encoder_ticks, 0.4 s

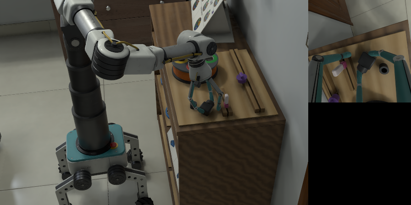R joints 55 76 -72 104 -115 67 82, 483 -411 49, 25 -9 -97, -62 75 -23, 58, tips 0 -33 199, 31 16 200, -32 18 200. Torso joints 448. Base. Camera 113 -1674 1174, 9 76 -64, 99 -16 -5
2673,2917,1233,3235,745,2807,2977,58,0,-33,199,31,16,200,-32,18,200,448,0,0,2048

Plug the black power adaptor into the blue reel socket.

2670,2918,1231,3239,742,2804,2982,43,0,-34,199,1,14,193,3,11,191,448,0,0,2048
